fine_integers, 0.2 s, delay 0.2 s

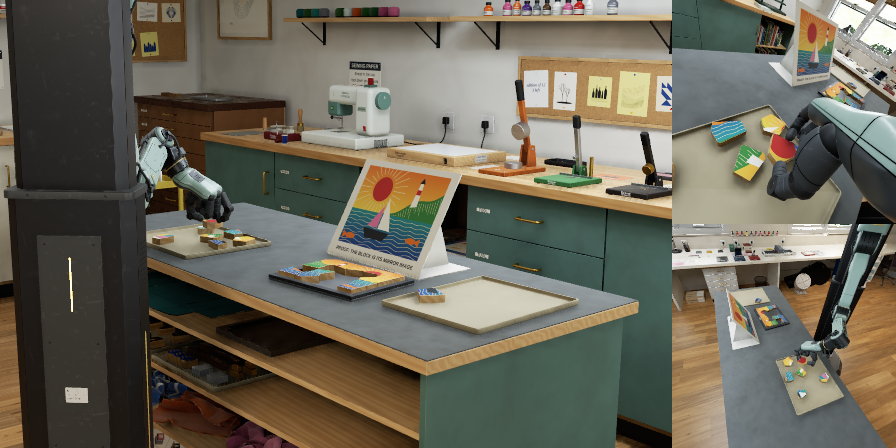R 611 -118 69, 19 -4 -98, -29 -96 -1, 25, tips 22 26 129, 22 86 131, 8 54 76, -13 51 68. Base. Camera -2019 -658 599, 98 7 -20, 7 -100 0
61121,-11755,6881,30769,-4576,3075,2506,2219,2572,12924,2227,8568,13054,798,5409,7606,-1347,5129,6759,0,0,0

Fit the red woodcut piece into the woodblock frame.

53303,-20853,6805,31259,-608,3095,958,2214,3310,12695,2326,7792,12844,801,5334,7669,-1342,5047,6810,-1,2,2
